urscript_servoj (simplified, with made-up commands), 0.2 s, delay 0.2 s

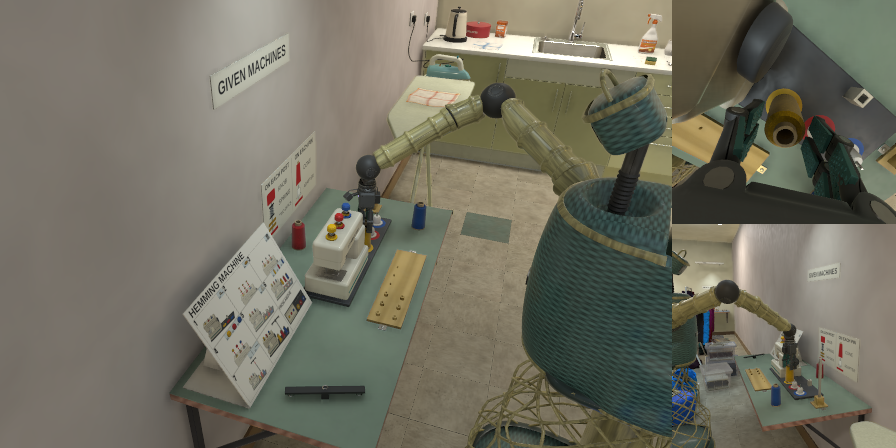R joints 117 35 42 91 -66 -59 10, 821 -255 867, 1 0 -100, 50 -87 0, 61. Torso joints 610. Base. Camera 96 1275 1933, 41 -74 -54, -87 -49 2
servoj([2.0343, 0.6143, 0.7248, 1.5953, -1.1543, -1.0296, 0.1832])
rq_move(117)
set_torso([0.610])
set_base([0.000, 0.000, 0.0000])

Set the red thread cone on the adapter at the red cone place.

servoj([2.0676, 0.6197, 0.7488, 1.5474, -1.1139, -1.0994, 0.1564])
rq_move(115)
set_base([0.000, 0.000, -0.0004])
